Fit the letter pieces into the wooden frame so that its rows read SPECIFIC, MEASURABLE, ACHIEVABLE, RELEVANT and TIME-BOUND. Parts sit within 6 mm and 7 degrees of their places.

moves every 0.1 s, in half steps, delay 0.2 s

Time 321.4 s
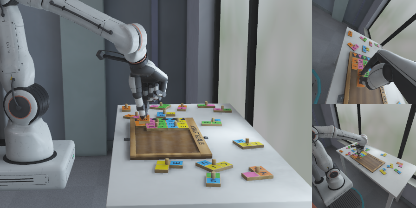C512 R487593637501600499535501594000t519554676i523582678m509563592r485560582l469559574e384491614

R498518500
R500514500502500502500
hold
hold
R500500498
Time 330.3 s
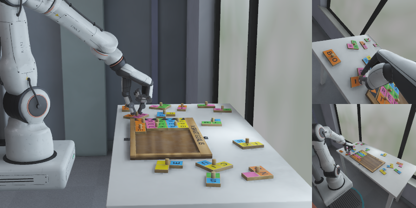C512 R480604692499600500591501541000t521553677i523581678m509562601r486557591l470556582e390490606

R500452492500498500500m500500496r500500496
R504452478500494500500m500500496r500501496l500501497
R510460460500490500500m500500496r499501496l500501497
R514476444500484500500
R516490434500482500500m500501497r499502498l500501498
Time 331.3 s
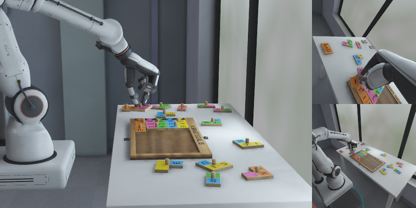C512 R485591671499600500582500557000t521553677i523580678m510564592r486559582l469559574e375493601

R516500422498480500500
R516500416498478500500
R518500408498474500500
R518502398496472500500
R518508400496474500500
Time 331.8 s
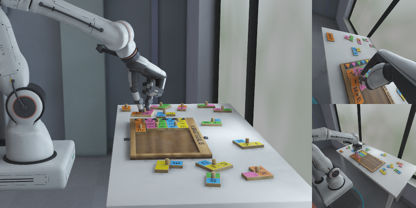C512 R489591650500600501569500572000t521553677i523580678m510564592r486560581l469559574e372493609

R514516414498478502500
R508522442498484504500
R504524466496490502500
R500524486
R500520496
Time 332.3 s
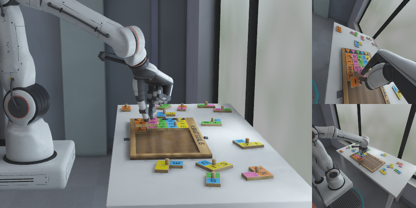C512 R493594628500600502554499584000t521553677i523580678m510564592r486560581l469559574e384491615

R500514500
R498508500
R498504500
hold
hold
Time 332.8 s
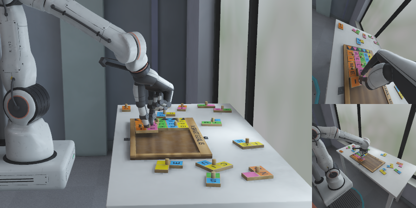C512 R493598627499600500553500585000t521553677i523580678m510564592r486560581l469559574e388490614

hold
R500502500496500502500
R502504502492500504500
R502506502
R500506500
R498504500
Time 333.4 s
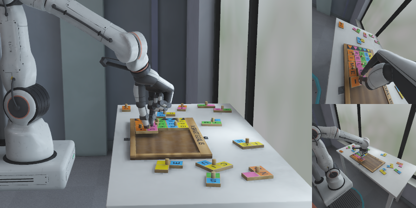C512 R493599628498600497553504585000t521553677i523580678m510564592r486560581l469559574e388490614

R498502502
R500504502
R500506500
R498506500
R496504500
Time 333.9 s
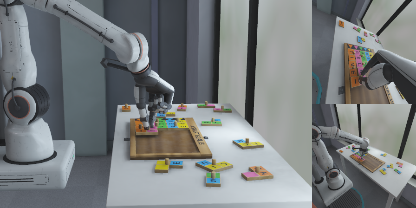C512 R493601628498600496553505585000t521553677i523580678m510564592r486560581l469559574e389490614

hold
R498502498
hold
hold
R500498500
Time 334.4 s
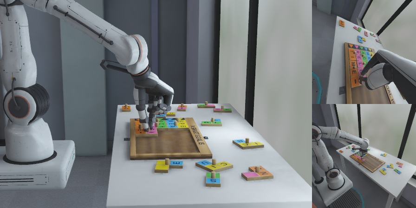C512 R492602628498600496553504585000t521553677i523580678m510564592r486560581l469559574e389490614

Rt500503499i500497499
Rt500499500i500501500
hold
Rt500499500i500502500
Rt500498500i499502500
Rt500497500i499504500
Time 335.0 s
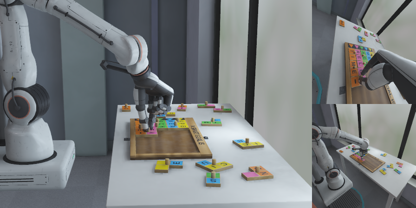C512 R492602628498600496553504585000t521551677i523581678m510564592r486560581l469559574e389490614

Rt500495500i499505500m500498504r500498504l501498503
Rm500499507r500498506l501497504
Rm499501506r500499506l501498508
Rm499501506r500500505l500499506
R500494500m499501505r500501504l500500505
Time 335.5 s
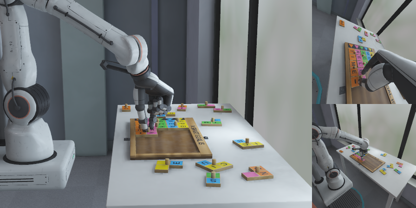C512 R492602628498600496553504585007t521546677i522586678m510562595r486559585l470557576e389490614

R500486500m500500503r500500503
R500474498m500500503r500500503l501500502
R498464498r500499502
R502462488500504500500
R510464474500512500500i501500500m499499502r500499501
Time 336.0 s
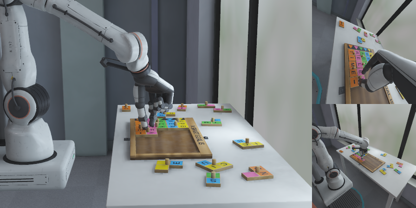C512 R492599628498600496553504585009t521546677i522587678m509563602r486559591l470556583e388490614

R522476450502520500500r500499501
R534490424502530500500
R544498400500538500500
R546500390500544500500
R550498382500546500500
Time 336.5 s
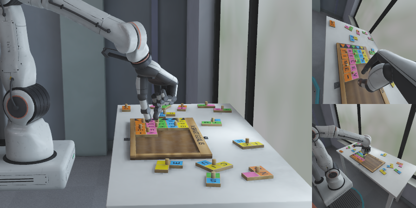C512 R497591617498600498565503576008t521546677i523587678m508562605r486557593l470556584e387491615

R552498380498546498500
R552500380498548498500
R550500382498548498500
R550500380496548498500
R550498380496548498500
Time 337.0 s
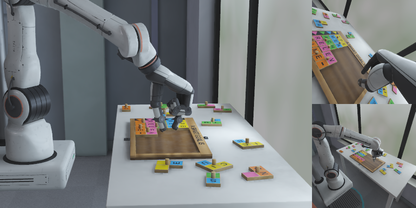C512 R510591586497600501591503542008t521546677i523587678m508562605r486557593l470556584e398490612

R550498382496546496500
R552498380496548496500
R552502384496548498500
R550504388496546498500
R542510402494538496500
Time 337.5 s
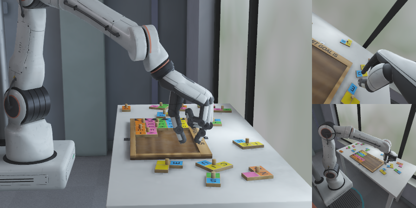C512 R524592554498600502600502499008t521546677i523587678m508562605r486557593l470556584e411492602

R536516418494532496500
R524520448496522498500
R514520472496514498500
R506516488
R502510498
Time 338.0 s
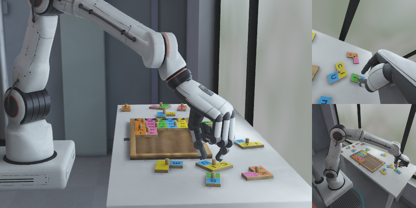C512 R535595530498600502594502466008t521546677i523587678m508562605r486557593l470556584e423497593

hold
hold
R498498502
Rm499500500
hold
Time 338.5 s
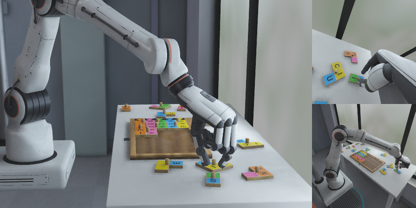C512 R536598528499600501593501464008t521546677i523587678m508562605r486557593l470556584e425497592

hold
Rm499500500
R498498502i501500500
hold
R498498502
Ri501500500
hold
R498500502
R498506502
R498514502
R498522502m499500500
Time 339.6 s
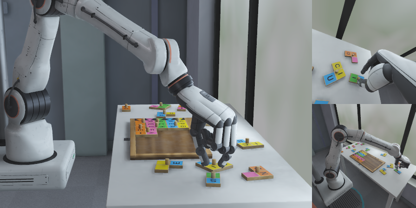C512 R535598528499600500593501464008t521546677i525587678m507562605r486557593l470556584e424497592

R498526502
R500518500
R500510500t500504500i500498500
Rt500506500i500496500
R498500502
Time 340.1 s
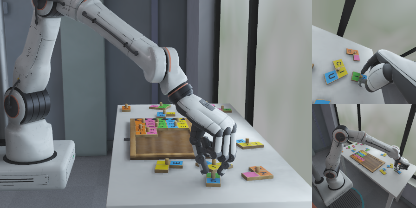C512 R535604529499600501593501464008t521546677i525586678m506562606r486557593l470556584e426498591

Rt500505500i500496500
Rt500505500i501496500
Rt500505500i500496500
Rt500503499i499498499m501500500
Rt501506497i499494497m501500496r500500497l500500497
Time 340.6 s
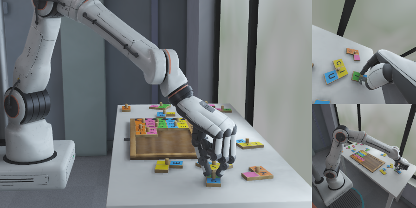C512 R535605529499600500593501464000t521552677i526582679m506562605r486557593l470556584e426498591

R498496500m502499495r500500496l501500496
R498486500t501507498i500493498m501500495r500500496
R498472502m501500496r500500496l501501496
R498458504m501500496r500500496
R496448510500496500500i500493498m501500496r499500496l500501497
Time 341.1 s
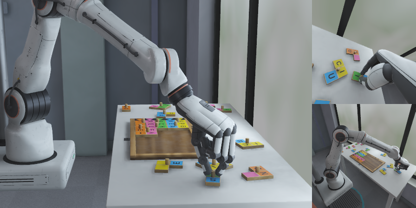C512 R535604529499600501593501464000t521553676i525581678m508562601r486557590l470556581e426498591

R492450528500486500500t501507498i499493498m501500496r499501496l500501497
R486460552500476500500m501500496l500501497
R480478582500464500500m500500496r500501497
R474492602500452500500i501493498m500501496r500502498l500501498
R470498616502446500500
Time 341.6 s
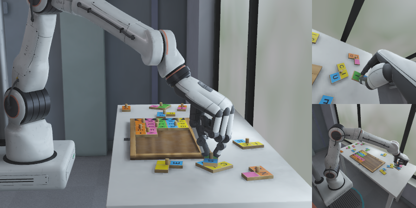C512 R534592535500600500596500473000t521553677i523581678m509562595r486558584l470558576e420495596

R470498620502444502500
R468500622502442502500
R468500624504442502500
R468500624504442502500t499507498r500501499
R470502622504442502500
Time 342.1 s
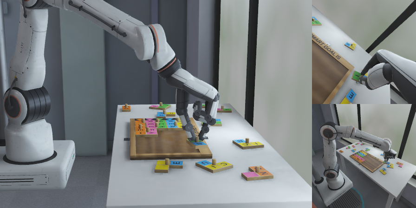C512 R526591565500600498598501522000t521553677i523581678m509564591r486559582l469559574e411492604

R470500622504442502500
R468500624504442502500
R468500624504442502500
R468502622504444502500
R470502620504444502500
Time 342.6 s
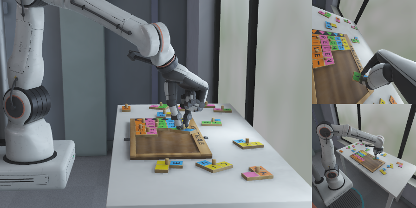C512 R518591599500600498572501570000t519553677i523581678m509564591r486560581l469559574e407491608

R470504614504446502500
R476510594504456502500
R480518570504466502500
R488522542504480502500
R494524522502490502500
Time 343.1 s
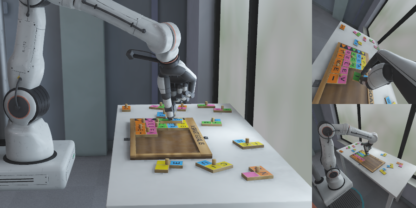C512 R511592629501600498530501595000t519553677i523581678m509564591r486560581l469559574e409491611

R498520506
R500516500
R500510498
R498506500
R498502500
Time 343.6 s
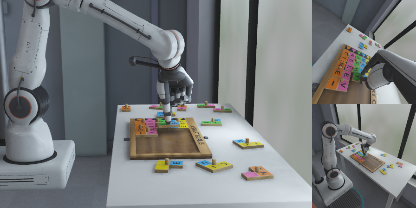C512 R509598635500600499520501598000t519553677i523581678m509564591r486560581l469559574e413492611

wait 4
R500498498
hold
hold
R498500498
R496500496504498502500
R496500494510494508500
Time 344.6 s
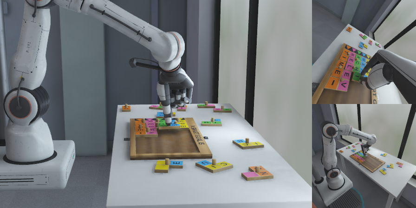C512 R509599635500600499520501598000t519553677i523581678m509564591r486560581l469559574e414492611

R496502494510494508500
R498506498
R498506500
R498506500
R498506500
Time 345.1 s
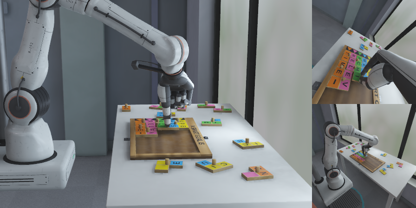C512 R509599635496600505517496598000t519553677i523581678m509564591r486560581l469559574e418493610

R496504502
R496502502
R498502502
R498502500
R498504500
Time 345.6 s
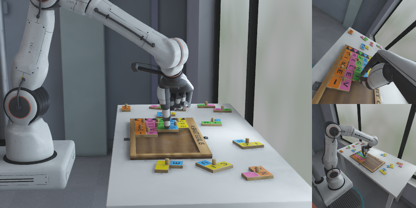C512 R508601635495600505517496598000t519553677i523581678m509564591r486560581l469559574e418493610

R498504500
R498504500
hold
hold
hold
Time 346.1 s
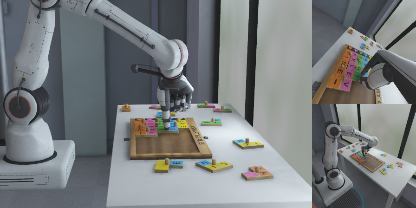C512 R508602635495600505517496598000t519553677i523581678m509564591r486560581l469559574e419493610

Rt500503499i500497499
Rt500499500i500501500
hold
Rt500499500i500502500
Rt500498500i499502500
Rt500497500i499504500
Rt501494500i499505500m500498504r500499502l501498503
Rt502495500m500500506l501497505
Rt502497500i500502500m500501507r500498509l501498508
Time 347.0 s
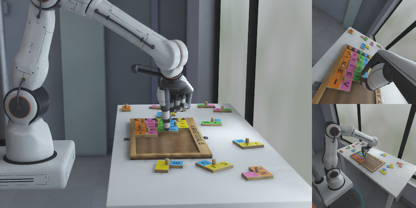C512 R508602635495600505517496598003t519550677i522584678m509564591r486560581l469558574e419493610

Rm500500506
R500492498t501500500m499501505l500500505
R500484498m499500503r500500503
R498470500m500500503r500500503l500500502
R498460502
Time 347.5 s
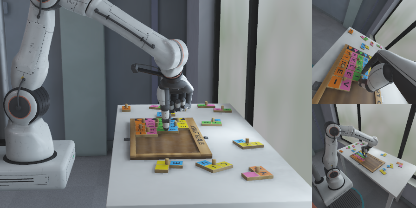C512 R508601635495600505517496598009t521546677i522588678m509563601r486558591l469556583e419493610

R498458512500502500500m500500502r500499502
R496464528500508500500m500499502
R494476556500518500500
R494488584500528498500m500499502
R494494608498536498500
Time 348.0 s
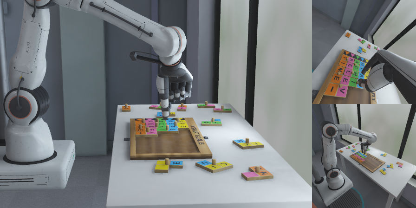C512 R508592639496600505522496598008t521546677i522587678m509562604r486557594l469556584e413492611

R492496622498542498500
R490498624500542496500
R490498612502538496500
R492498600502534496500
R494498586500530496500
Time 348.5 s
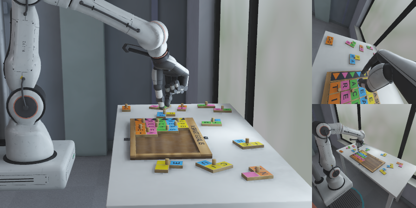C512 R506592669497600503554499584008t521546677i522587678m509562606r486557594l469556584e402490614

R494496580500528496500
R494496576502526496500
R496498572502524498500
R496500568500522498500
R496498570500522498500
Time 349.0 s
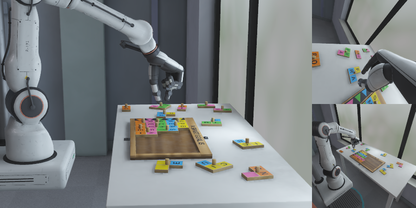C512 R505591692499600502574500567008t521546677i522587678m509562606r486557594l469556584e401490615

R496496570500522498500
R496498572500524498500
R494502580500528498500
R494504592500532500500
R496508592500532500500
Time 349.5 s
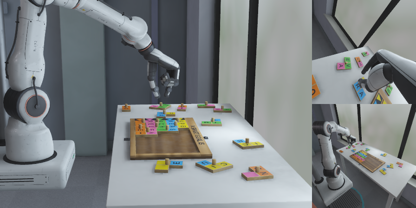C512 R505592712500600500587500549008t521546677i522587678m509562606r486557594l469556584e407491622

R496514584500528500500
R496520564500522500500
R498520538500514498500
R498516514
R498510502
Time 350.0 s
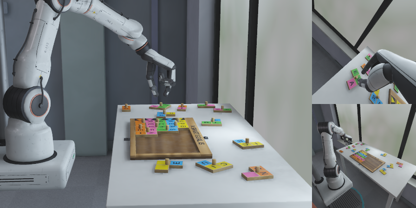C512 R504596733500600499597501525008t521546677i522587678m509562606r486557594l469556584e416496639

hold
hold
R500498498
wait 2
R500506498500500502500
R500514496
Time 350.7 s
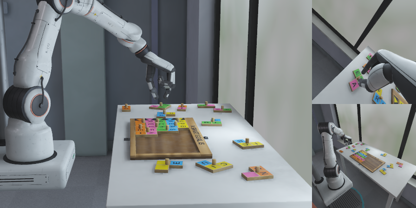C512 R504598735500600499597500524008t521546677i522587678m509562606r486557594l469556584e417497642

R500522496
R500522498
R500518498
R500512498t500503500i500496500
R498506498t500505500i500494500
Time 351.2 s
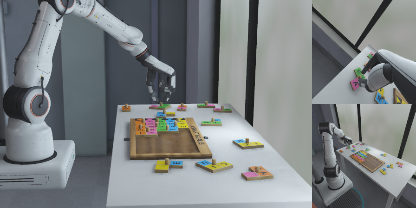C512 R504602734499600499597501524008t521546677i522587678m509562606r486557594l469556584e418498643

Rt500505500
Rt500505500i501494500
Rt500505500i501494500
Rt500502500i501496500
R500498498t500504498i500496498m500500499r500500499
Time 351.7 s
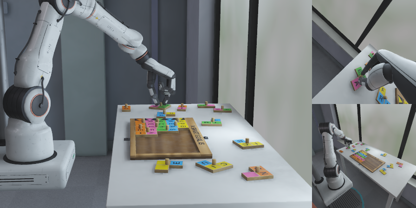C512 R504604734500600499597501524000t521551677i522582679m509562606r486557594l469556584e418498644

Rt501507497i501493497m500499495r500500496l501501496
R500496498i501494497
R498486498t501508498i501492498m500500495r500500496
R498474498m500500495r500500496l500501497
R498460496r500500496l500501497
